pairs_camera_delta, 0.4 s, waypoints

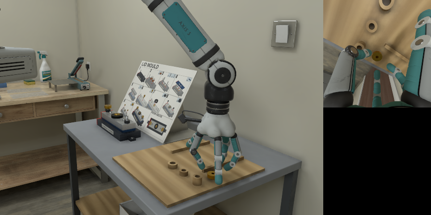R 146 155 807, -1 96 26, 97 -5 22, 53, tips 0 -35 147, 112 -36 130, 20 28 146, -20 28 146, -106 -34 135. Base. Camera 413, 1 -97 -26

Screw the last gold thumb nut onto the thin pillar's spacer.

position x=-2 y=-1 z=+1 grip=+1 thumb thumb_x=+0 thumb_y=+0 thumb_z=+0 index index_x=+0 index_y=+0 index_z=+1 middle middle_x=+0 middle_y=+1 middle_z=+0 ring ring_x=+0 ring_y=+0 ring_z=+0 little little_x=-5 little_y=-2 little_z=-5 | base forward=+0 left=+0 turn_left=+0.0
